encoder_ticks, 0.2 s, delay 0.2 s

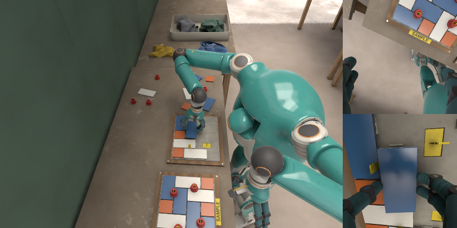R joints 77 65 -72 141 73 -89 -64, 308 -178 50, 12 -6 -99, -92 37 -13, 50, tips 0 -35 145, 12 32 146, -12 32 146. L joints 83 101 -43 121 -62 105 -43, 322 346 284, 0 0 -100, 0 -100 0, 126, tips 0 75 145, 12 -74 147, -12 -74 147. Torso joints 475. Base. Camera 598 570 995, -16 -67 -72, -96 29 -5
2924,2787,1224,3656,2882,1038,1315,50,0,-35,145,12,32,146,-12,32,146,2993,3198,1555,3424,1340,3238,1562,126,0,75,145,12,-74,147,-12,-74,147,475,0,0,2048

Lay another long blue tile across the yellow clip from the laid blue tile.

2909,2789,1214,3649,2860,1047,1305,35,0,-26,144,12,25,145,-12,27,145,2993,3198,1555,3425,1340,3238,1563,126,0,75,145,12,-74,147,-12,-74,147,475,0,0,2048
